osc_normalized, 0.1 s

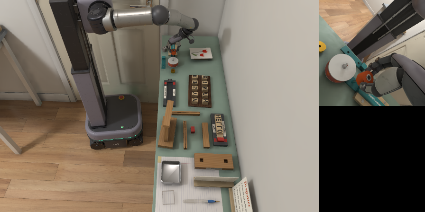R 452 -46 69, -1 0 -100, -99 15 1, 22, tips 13 20 104, 20 55 105, 5 56 105, -8 36 47. Base. Camera 234 -1249 1075, 7 61 -79, 99 -11 0

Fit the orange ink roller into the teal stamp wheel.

[-0.002, 0.004, -0.047, 0.000, 0.000, 0.000, 0.81, 0.000, 0.000, 0.000, 0.000, 0.000, 0.000, 0.000, 0.000, 0.000, 0.000, 0.000, 0.000, 0.000, 0.000, 0.000]
